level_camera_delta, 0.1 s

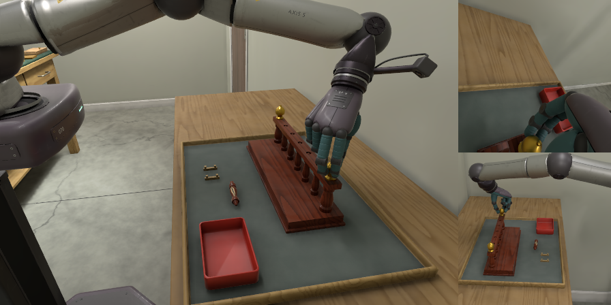R 184 275 445, 0 100 -1, -61 0 -79, 18, tips 16 32 124, 24 63 125, 6 65 125, -10 43 56, -22 42 50. Base. Camera 1265, -1 48 88, 100 2 0

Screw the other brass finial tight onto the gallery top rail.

R500501502501490501502t500498500i500502500m500502500r500499500l501499501 B500500500
